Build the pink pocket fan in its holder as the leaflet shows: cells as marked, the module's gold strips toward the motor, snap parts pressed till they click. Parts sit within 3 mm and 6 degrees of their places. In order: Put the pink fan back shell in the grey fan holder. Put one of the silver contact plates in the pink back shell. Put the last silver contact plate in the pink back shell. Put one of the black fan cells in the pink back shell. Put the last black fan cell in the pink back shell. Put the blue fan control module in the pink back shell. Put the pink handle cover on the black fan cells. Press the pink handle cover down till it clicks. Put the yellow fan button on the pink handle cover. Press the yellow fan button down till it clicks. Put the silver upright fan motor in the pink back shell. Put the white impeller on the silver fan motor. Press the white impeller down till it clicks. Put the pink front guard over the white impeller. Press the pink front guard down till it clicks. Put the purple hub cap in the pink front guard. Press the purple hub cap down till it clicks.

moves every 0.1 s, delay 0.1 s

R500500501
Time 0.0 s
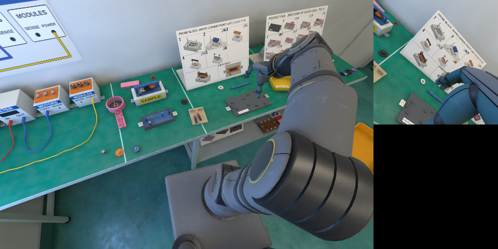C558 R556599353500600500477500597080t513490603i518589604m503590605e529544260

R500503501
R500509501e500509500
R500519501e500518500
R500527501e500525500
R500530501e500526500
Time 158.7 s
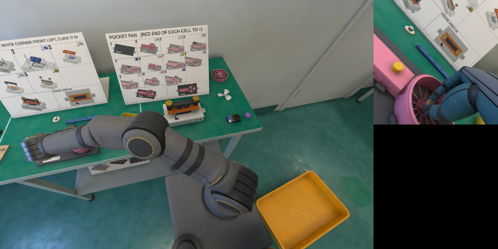C558 R393642321499600506480494598001t514530604i514550606m506538554e478577292

Rt500499500i500501500
Rt500498500i500502500
Rt500497500i500502499
Rt500497500i500503500
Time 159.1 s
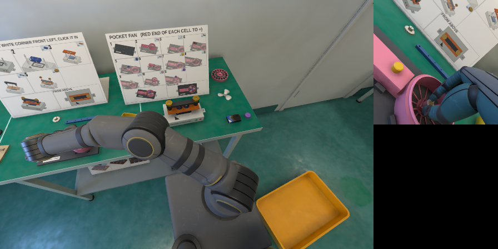C558 R393642321499600506480494598003t513529605i513552606m506538554e478577292

Rt500495500i500505500m500500502
Ri500504500m500498504
Ri499502499m500498504
Rm500500502
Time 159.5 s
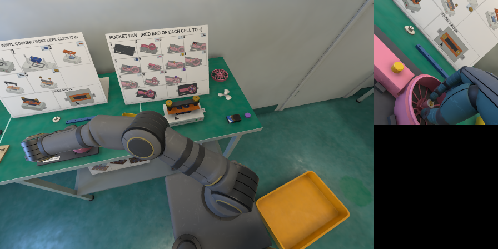C558 R393642321499600506480494598009t513524605i513556606m506537557e478577292

Rt499499500m500500502
Rm500500502
R501498500m500500502
R501496500m500500502
R501490500
R501481500m500500502
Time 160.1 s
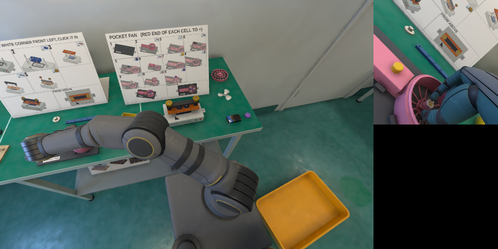C558 R393642321499600506480494598010t513523605i512556605m506536560e478577292

R503473501499500500500
R506467502497500499500m500500502
R507469503495500499500
R507475503495500499500
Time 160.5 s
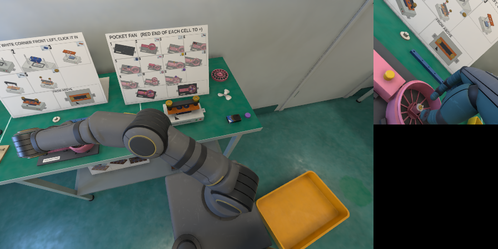C558 R394634321499600505480495598010t512523605i512556605m506536562e480574291

R505484502496500500500e506496506
hold
R502497501
hold
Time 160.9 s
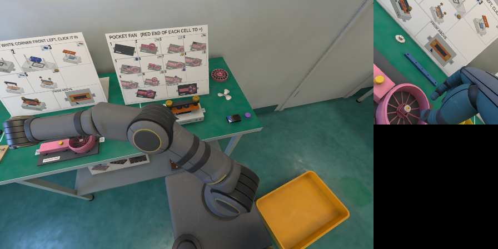C558 R396627321500600500479500598010t512523605i512556605m506536562e482572293

hold
hold
R506497503t500498500i500502500
R514492506
R527484512500501500500
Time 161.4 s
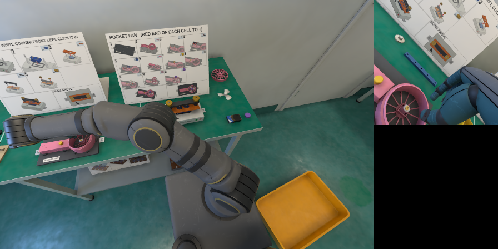C558 R396627321500600500479500598011t512523605i512556605m506536562e483571293

R539477518
R548471522
R553469525500502500500
R555468525
